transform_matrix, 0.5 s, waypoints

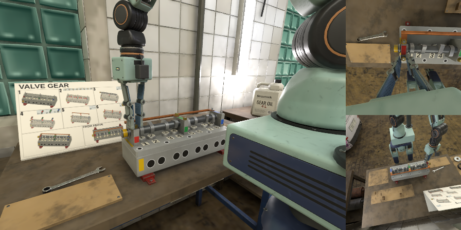R 396 218 999, 0 0 -100, 29 -96 0, 19. Base. Camera -89 393 1159, 81 -52 -27, -53 -85 2
matrix: 0.958 0.287 0.005 0.396 0.287 -0.958 -0.001 0.218 0.004 0.002 -1.000 0.999; gripper: 0.019
base: 0.000 0.000 0.000

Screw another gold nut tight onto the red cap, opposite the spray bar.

matrix: 0.118 0.993 -0.002 0.396 0.993 -0.118 -0.001 0.218 -0.001 -0.002 -1.000 0.999
